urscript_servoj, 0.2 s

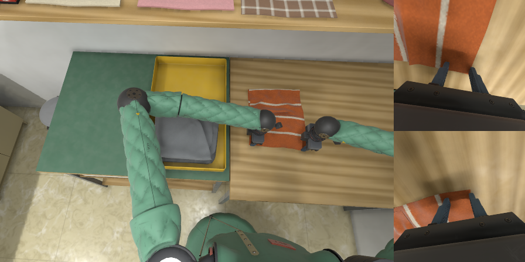R joints 88 64 -111 127 -106 73 -19, 572 -299 17, 0 0 -100, -100 9 0, 45. L joints 82 25 -103 116 76 -79 1, 587 -58 17, 0 0 -100, -100 4 0, 48. Torso joints 643. Base. Camera 208 183 1046, 37 3 -93, 5 -100 -1
servoj([1.5296, 1.1200, -1.9311, 2.2250, -1.8436, 1.2677, -0.3341]) # right
rq_move(150) # right
servoj([1.4328, 0.4280, -1.7919, 2.0192, 1.3286, -1.3748, 0.0226]) # left
rq_move(145) # left
set_torso([0.643])
set_base([0.000, 0.000, 0.0000])

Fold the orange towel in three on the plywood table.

servoj([1.5260, 1.1200, -1.9320, 2.2221, -1.8471, 1.2645, -0.3355]) # right
servoj([1.4300, 0.4283, -1.7938, 2.0181, 1.3253, -1.3732, 0.0223]) # left
